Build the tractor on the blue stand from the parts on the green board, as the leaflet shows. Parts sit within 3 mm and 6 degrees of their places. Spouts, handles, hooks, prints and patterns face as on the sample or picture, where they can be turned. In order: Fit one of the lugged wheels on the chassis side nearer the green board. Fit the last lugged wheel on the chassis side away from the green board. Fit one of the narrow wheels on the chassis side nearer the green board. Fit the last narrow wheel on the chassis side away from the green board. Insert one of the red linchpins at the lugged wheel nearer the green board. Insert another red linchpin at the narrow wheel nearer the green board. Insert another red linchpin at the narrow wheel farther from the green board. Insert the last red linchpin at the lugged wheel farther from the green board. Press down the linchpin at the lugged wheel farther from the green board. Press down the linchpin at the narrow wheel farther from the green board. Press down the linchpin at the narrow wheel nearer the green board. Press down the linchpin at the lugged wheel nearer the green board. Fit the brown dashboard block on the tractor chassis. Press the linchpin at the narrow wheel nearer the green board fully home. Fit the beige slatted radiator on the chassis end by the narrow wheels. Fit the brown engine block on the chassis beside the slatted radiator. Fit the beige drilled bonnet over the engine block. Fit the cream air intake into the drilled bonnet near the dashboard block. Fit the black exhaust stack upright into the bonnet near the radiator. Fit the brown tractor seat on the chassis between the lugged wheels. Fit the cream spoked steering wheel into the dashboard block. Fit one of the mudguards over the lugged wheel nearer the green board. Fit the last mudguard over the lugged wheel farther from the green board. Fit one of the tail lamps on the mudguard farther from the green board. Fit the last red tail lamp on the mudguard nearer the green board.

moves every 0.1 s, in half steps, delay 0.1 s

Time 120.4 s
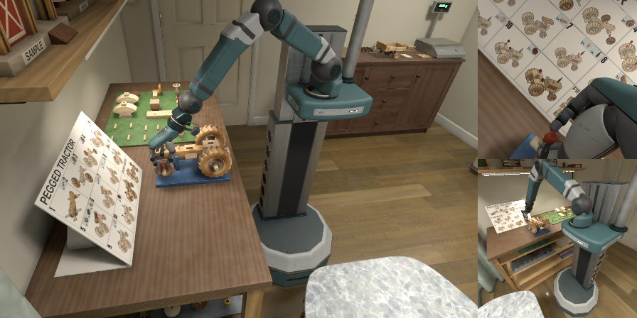C537 R441655451501600493406499467009t516530624i515564626m506543568e523541495

R502442522500504500500m500500502
R502442544500508500500m500500502
R502458573500512500500m500500502
R502478596501514498500m500500502
R502492607503516499500m500500502
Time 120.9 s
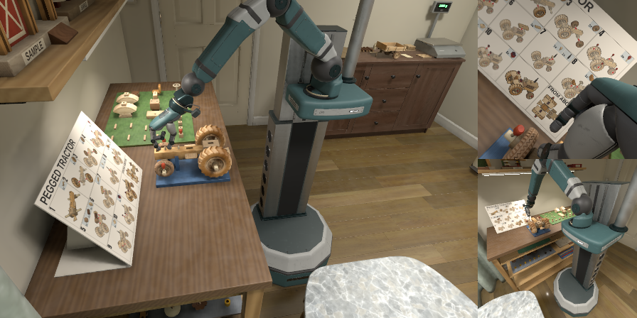C537 R441643463500600492404498473009t515530624i515564626m506544571e528532501

R501496609503518499500m500500502
R501498609501518498500m500500502
R501500609501518498500
R501500609502518501500
R502500612502518501500
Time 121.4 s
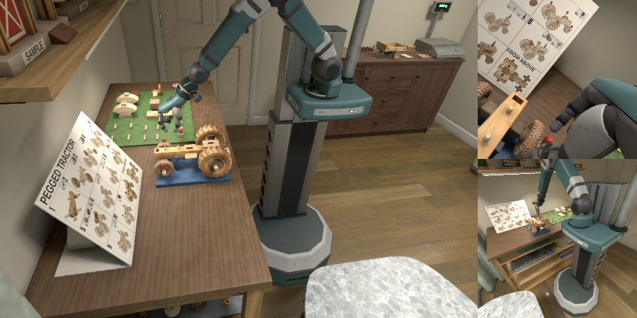C537 R442642490500600493401499489009t515530624i515564626m506543574e530526512

R502500612501520498500
R501502609501520498500
R502506607501518498500
R502512603503518499500
R502530587502516501500
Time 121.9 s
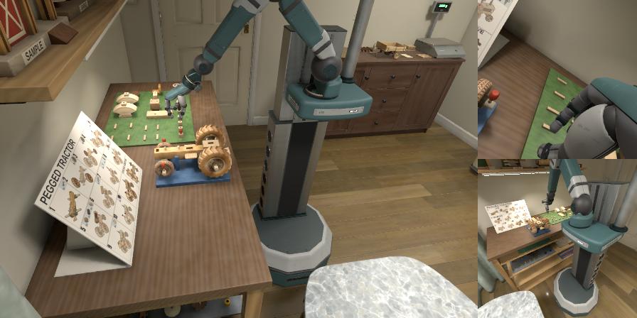C537 R443642518500600494400500506009t515530624i515564626m506543574e531525523

R501548566500512500500
R500562538
R501566516
R500556504
R502540501500500500500
